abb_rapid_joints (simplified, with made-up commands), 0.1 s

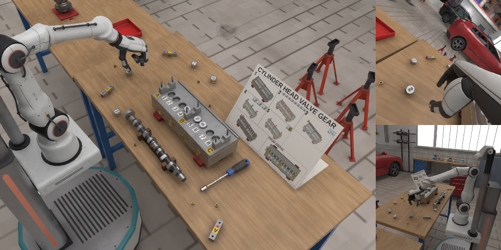R joints -16 -12 126 -37 40 27, 536 97 108, -1 -5 -100, 100 -9 -1, 30, tips 21 31 176, 21 103 178, 9 62 105, -14 57 94, -30 55 85. Torso joints 377. Base. Camera -123 -1041 1178, 43 49 -76, 75 -66 0
MoveAbsJ [-16.1,-11.7,125.6,-36.6,40.4,27.4], v10, fine, tool0;
g_MoveTo 29.9;
Set_thumb [21.2,31.1,176.1];
Set_index [21.1,102.8,178.5];
Set_middle [8.7,61.7,105.1];
Set_ring [-14.1,57.0,94.0];
Set_little [-30.2,55.2,84.5];
Set_torso [376.7];
Set_base [0.0,0.0,0.0];

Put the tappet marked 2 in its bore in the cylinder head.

MoveAbsJ [-21.5,-8.3,126.1,-41.0,38.0,38.7], v300, fine, tool0;
g_MoveTo 29.6;
Set_thumb [21.3,31.2,176.1];
Set_index [20.9,101.9,178.4];
Set_middle [8.3,61.4,105.1];
Set_ring [-14.2,56.9,94.1];
Set_little [-29.9,54.5,83.7];
